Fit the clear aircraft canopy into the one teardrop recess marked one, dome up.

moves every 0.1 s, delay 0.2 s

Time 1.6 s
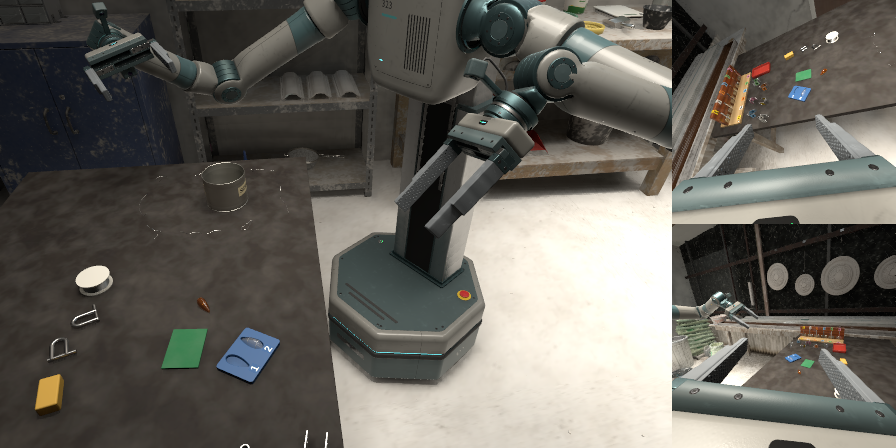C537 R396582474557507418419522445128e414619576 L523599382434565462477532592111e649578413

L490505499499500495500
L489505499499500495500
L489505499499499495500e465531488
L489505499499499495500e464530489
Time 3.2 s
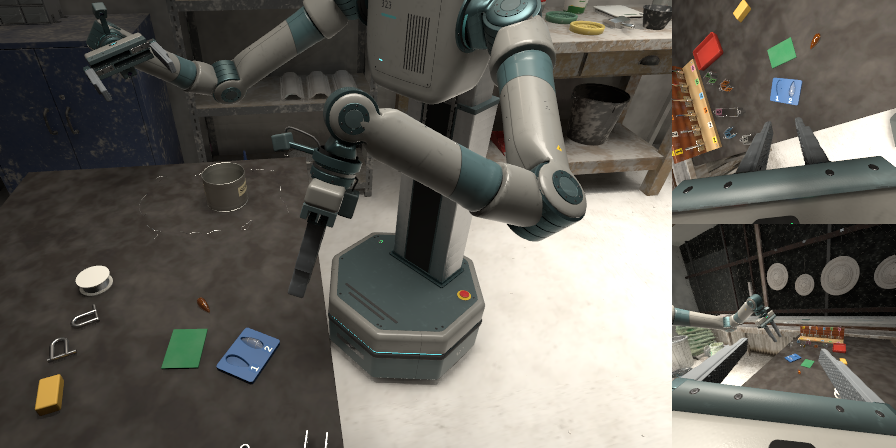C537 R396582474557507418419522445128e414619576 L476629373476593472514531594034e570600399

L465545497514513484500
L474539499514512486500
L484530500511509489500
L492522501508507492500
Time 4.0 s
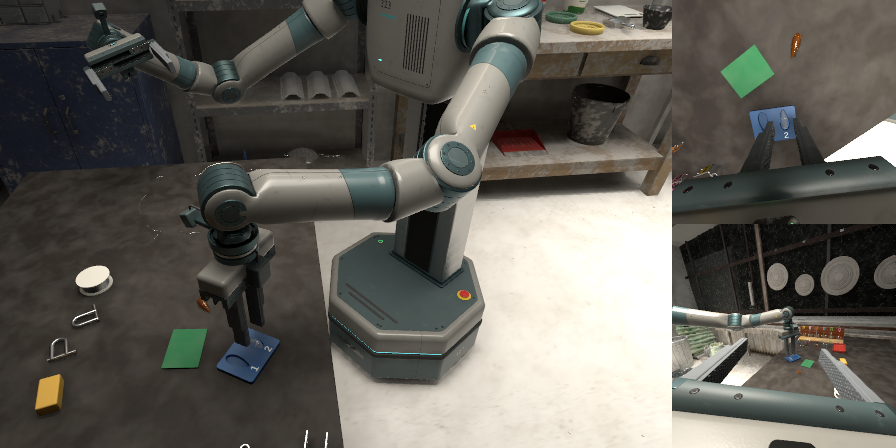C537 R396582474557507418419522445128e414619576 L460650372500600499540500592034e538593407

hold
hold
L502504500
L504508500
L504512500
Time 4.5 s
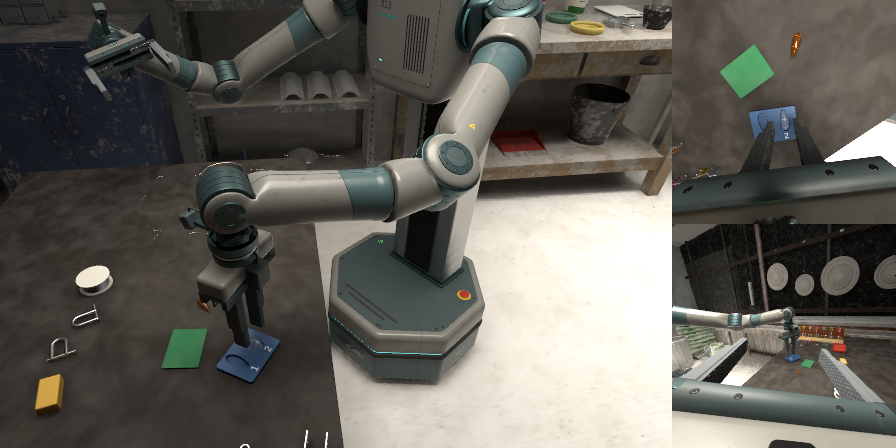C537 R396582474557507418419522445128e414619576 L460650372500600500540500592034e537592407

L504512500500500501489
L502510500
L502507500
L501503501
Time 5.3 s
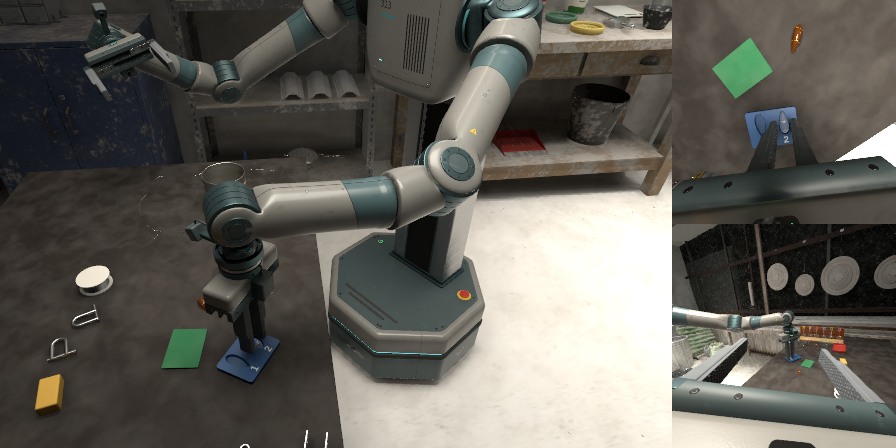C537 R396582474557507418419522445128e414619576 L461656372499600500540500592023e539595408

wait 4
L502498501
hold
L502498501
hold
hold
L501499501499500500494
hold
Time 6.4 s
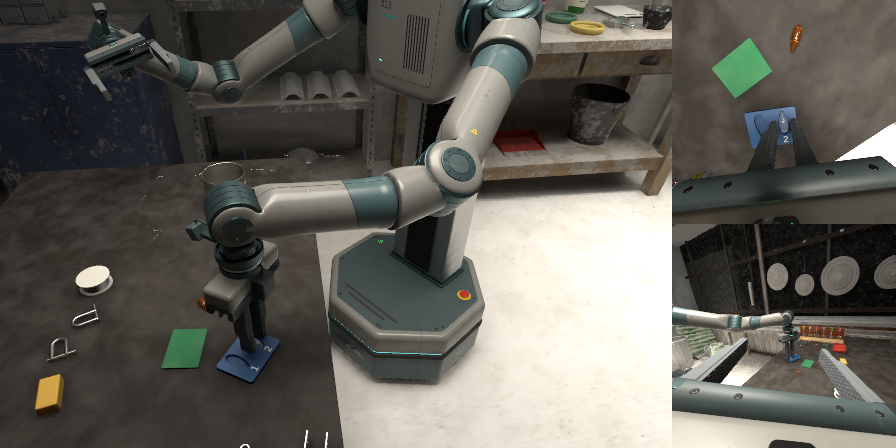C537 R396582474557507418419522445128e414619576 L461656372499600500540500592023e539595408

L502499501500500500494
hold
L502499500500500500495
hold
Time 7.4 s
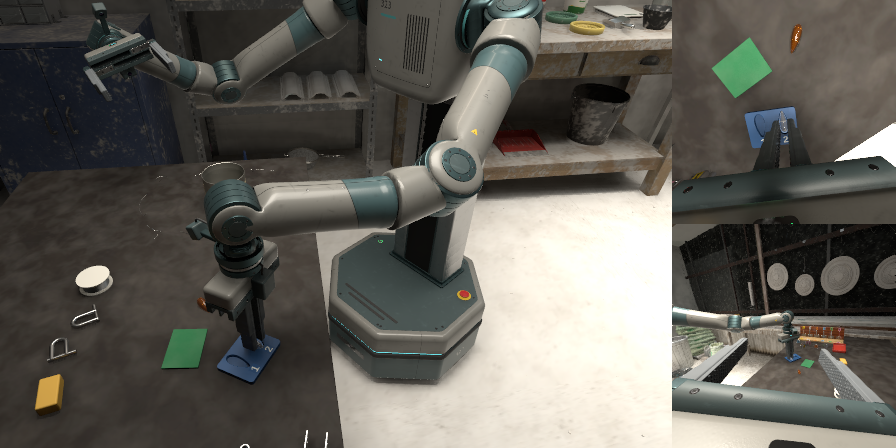C537 R396582474557507418419522445128e414619576 L461656372500600499540501592013e539595407

L501491500e494498502
L501487500500499500500
L501485500500492500500
L501486500500483500500
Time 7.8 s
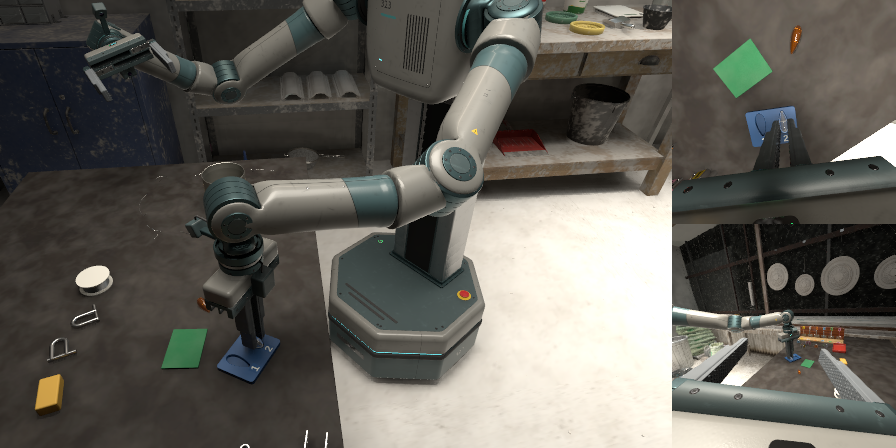C537 R396582474557507418419522445128e414619576 L461654372499600499540501592013e539595407

L500490499500468500500
L499494498500455500500
L498497497500445500500
L498499496500440500500
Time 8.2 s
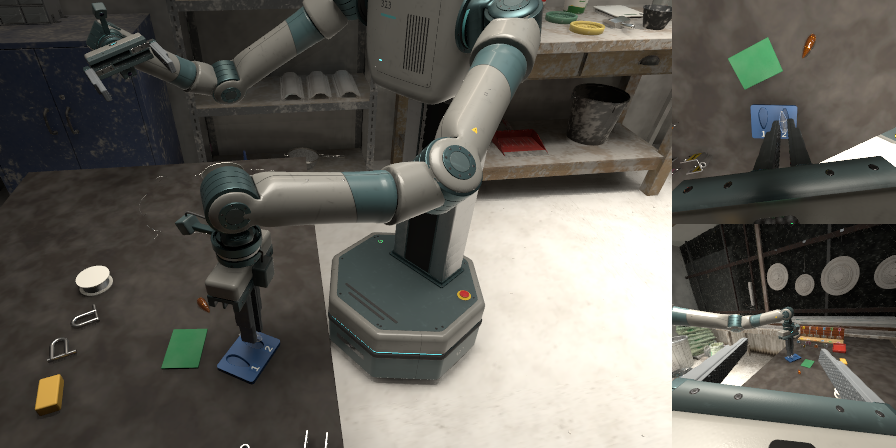C537 R396582474557507418419522445128e414619576 L461650371500600500510500599013e538594408

L497499496500438500500e484502510
L497499496499438500500e483503511
L496499496499438500500
L497499496499438499500e486494507
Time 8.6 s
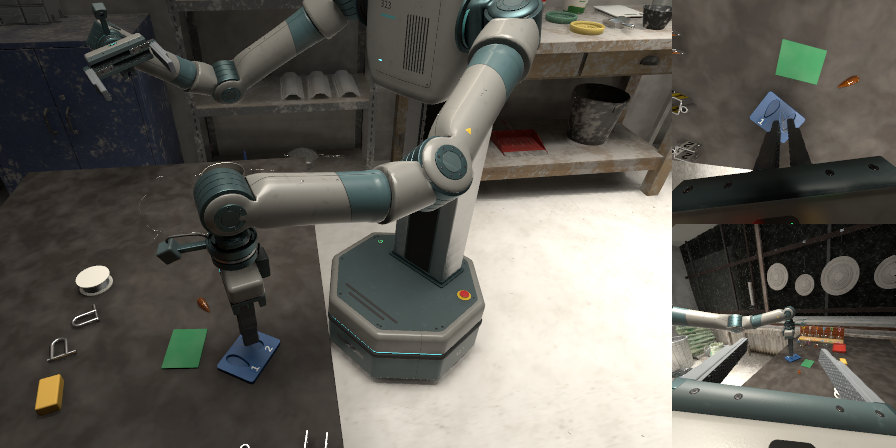C537 R396582474557507418419522445128e414619576 L460650370500600500451500587013e535594409

L496499496499438500500e486491505
L496499495499438500500
L496499494500438500500
L496499494500438500500
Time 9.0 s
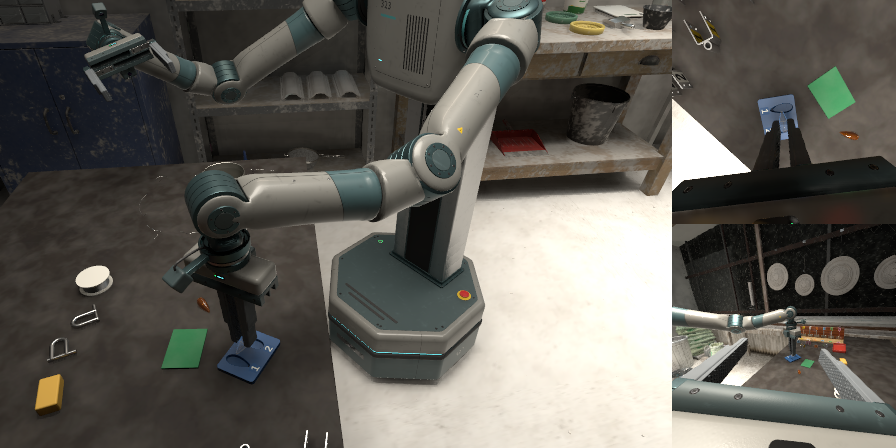C537 R396582474557507418419522445128e414619576 L458650368501600500403501524013e530593412

L496499494500438500500e483485506
L496499493499438500500
L497500493499439500500
L497502493499442500500
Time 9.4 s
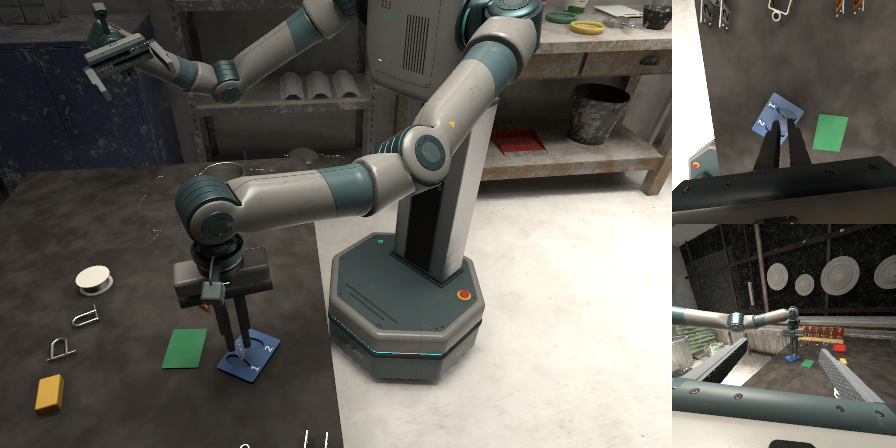C537 R396582474557507418419522445128e414619576 L456650366501600501411501454013e526590413

L498504494499452500500
L499505496499465500500
L501505499500480500500
L502505500500490500500
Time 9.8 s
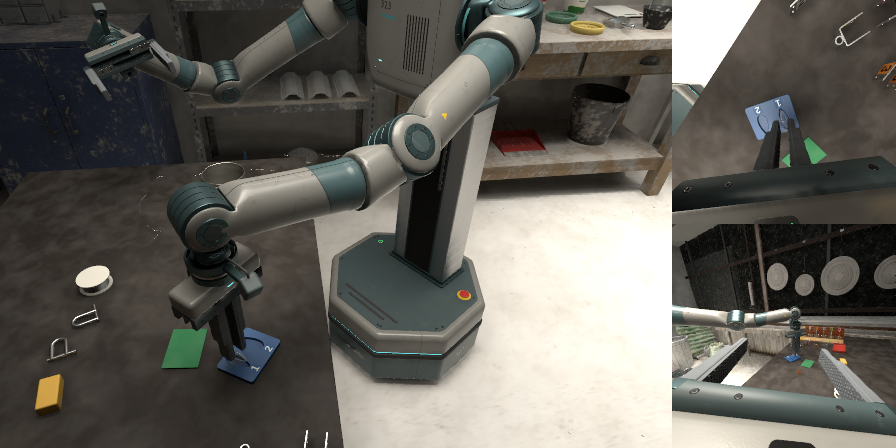C537 R396582474557507418419522445128e414619576 L454652363501600500452501412013e522586416

hold
hold
hold
hold
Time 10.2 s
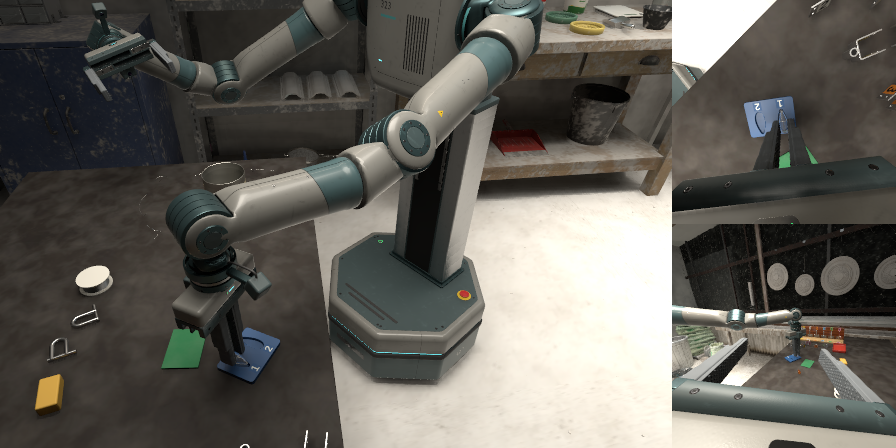C537 R396582474557507418419522445128e414619576 L454653363501600500460501408013e521586416

hold
L503499502
L504499502
hold
L504499502
L503499502
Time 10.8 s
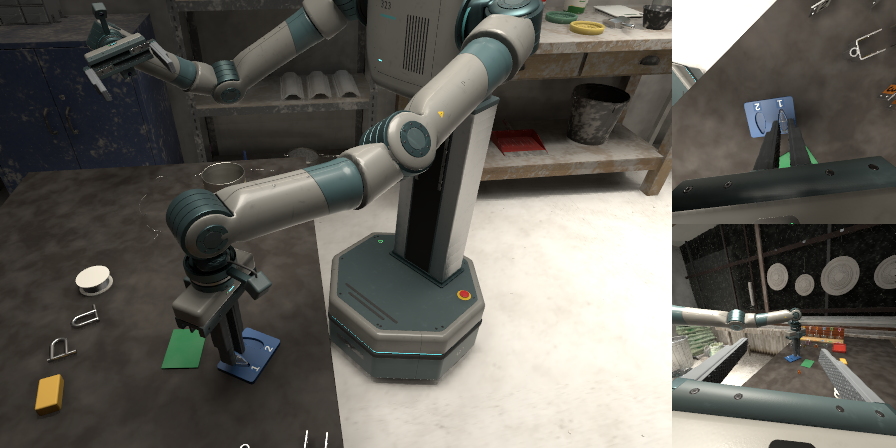C537 R396582474557507418419522445128e414619576 L455653363501600500460501408013e521587416

hold
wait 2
L502500502500501501500
L503501502500502501500
L503503502500502501500
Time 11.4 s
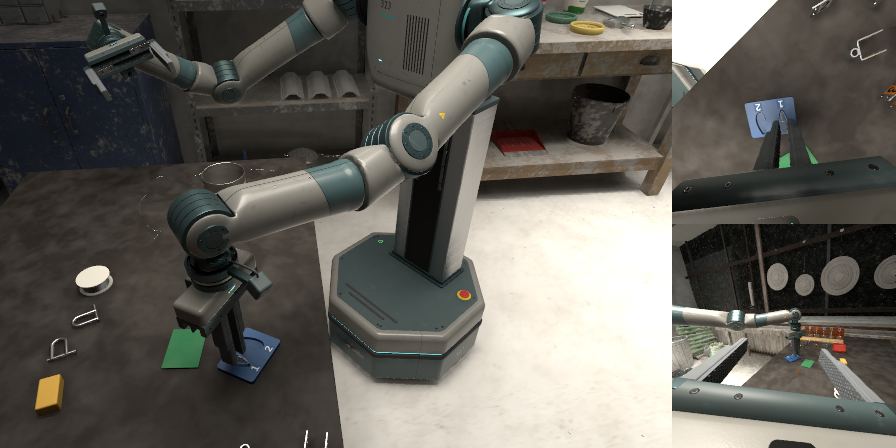C537 R396582474557507418419522445128e414619576 L455653363501600500460501409013e522587416

L503504501500502501500
L502504501
L502503501
L502502501
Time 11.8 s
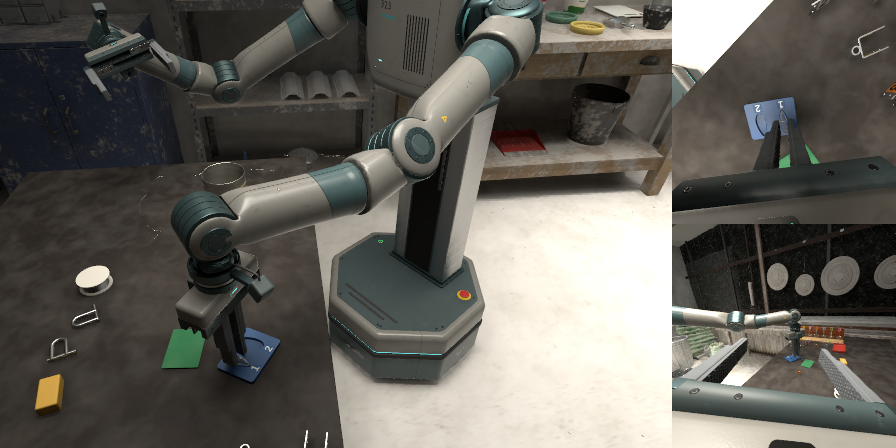C537 R396582474557507418419522445128e414619576 L455655363500600500458500409013e523589415

L502502502
hold
hold
hold
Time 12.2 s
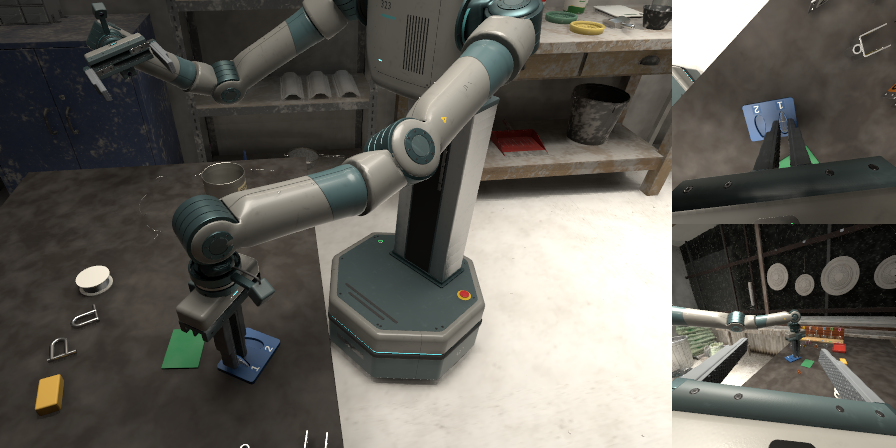C537 R396582474557507418419522445128e414619576 L455656363500600500457500410013e523589416

L503500501500500500510
L503500501500500500507
hold
hold
L502497501
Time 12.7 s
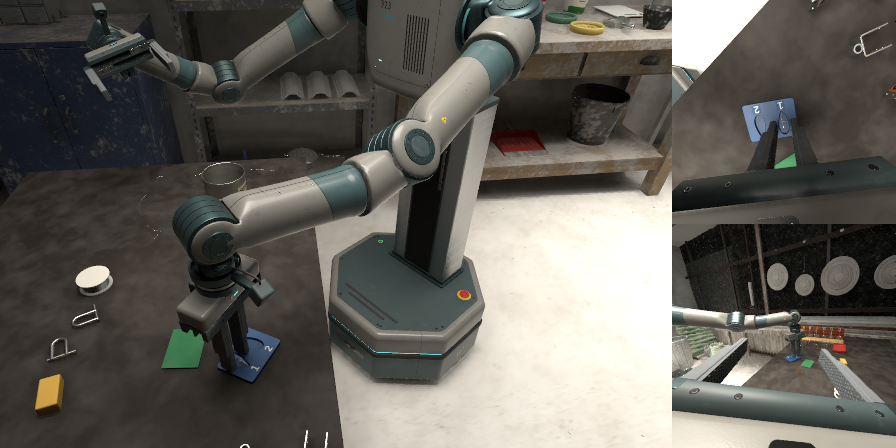C537 R396582474557507418419522445128e414619576 L455656363500600500457500410022e523589416

L502492501
L502486501499500501500
L502477501497500503500
L502471502494500506537e525512486
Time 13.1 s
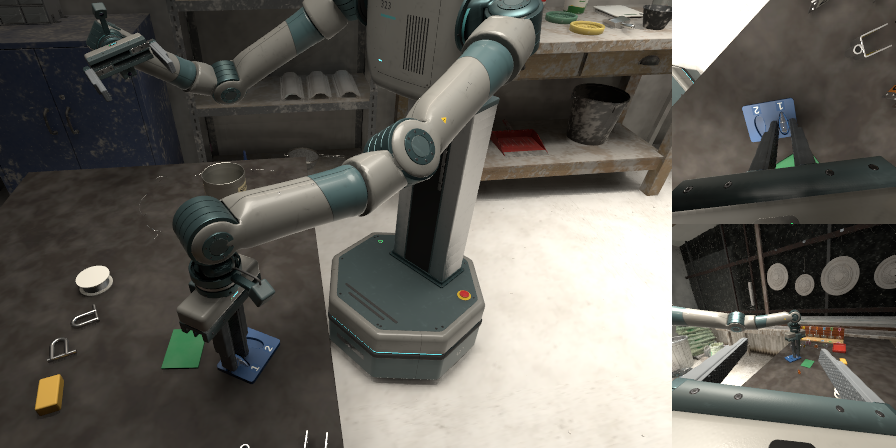C537 R396582474557507418419522445128e414619576 L455655363500600500457500410020e523589415

L504467504492500509500
L506465506489500511500
L509464508488500512536e545520483
L511463512486500514500
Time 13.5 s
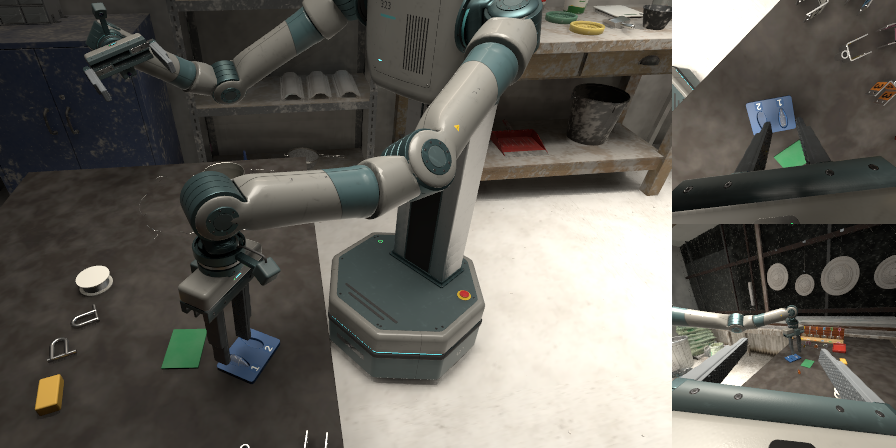C537 R396582474557507418419522445128e414619576 L455646363493600493458490410057e535595410

L515463515486500515540
L518464518485500516535
L519466518485500516500
L516473516488500513500
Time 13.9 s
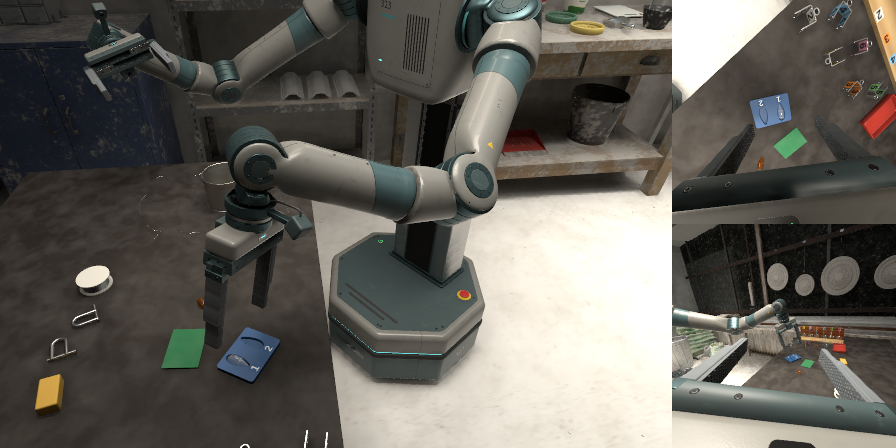C537 R396582474557507418419522445128e414619576 L458635367480595478460472413123e548601406

L512481513491500509500
L507489507496500505500
hold
hold
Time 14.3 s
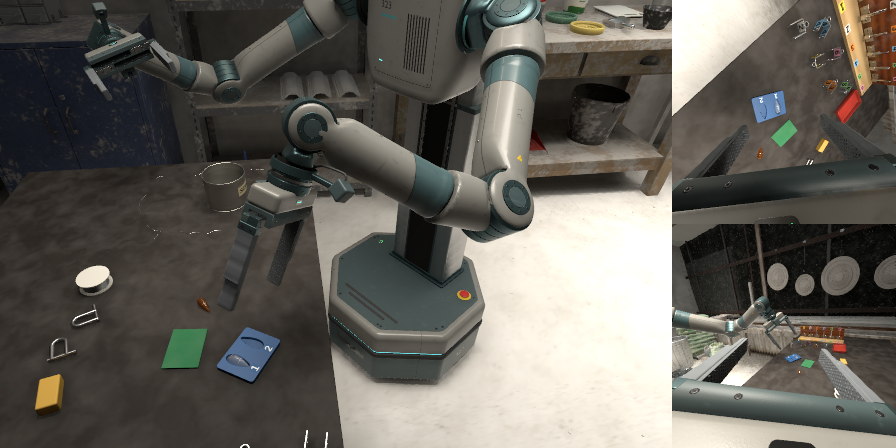C537 R396581474557507418419522445128e414619576 L464626372465586464467452419128e562607404

hold
hold
hold
L500499500
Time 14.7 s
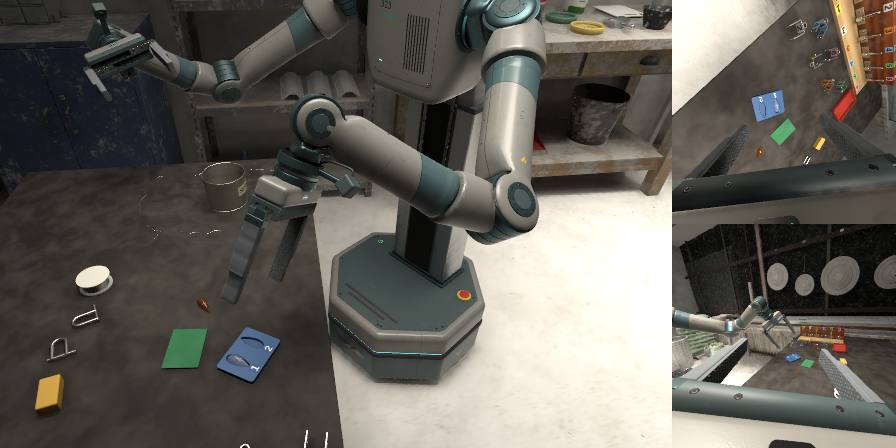C537 R396582474557507418419522445128e414619576 L464625373464585462467451419128e563608404

L499499500
hold
hold
hold
hold
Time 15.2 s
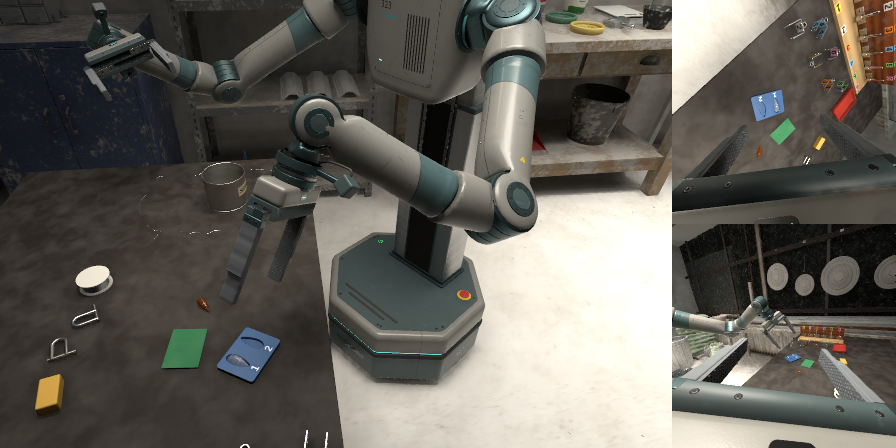C537 R396582474557507418419522445128e414619576 L464625372464585463467451419128e563608404

hold
hold
hold
hold
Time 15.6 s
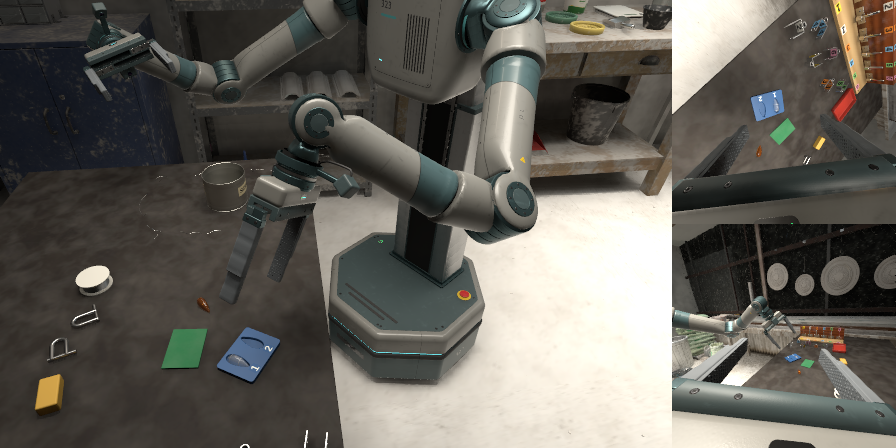C537 R396582474557507418419522445128e414619576 L464625372464585463467451419128e563608404

hold
hold
hold
hold
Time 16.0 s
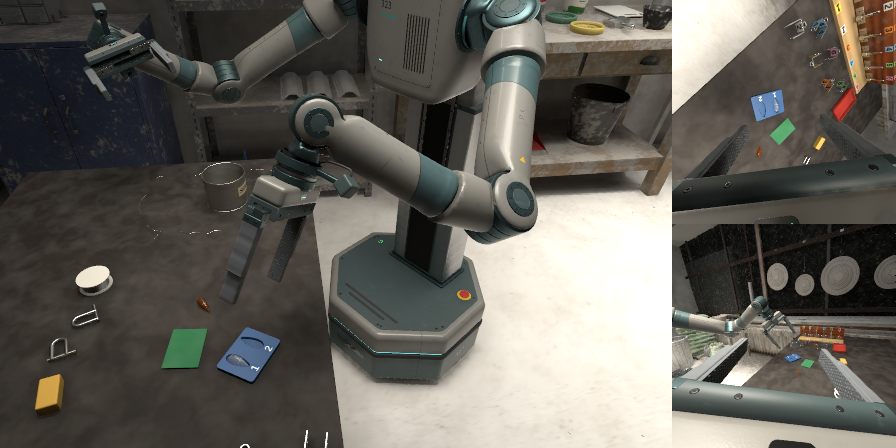C537 R396582474557507418419522445128e414619576 L464625372464585463467451419128e563608404

done
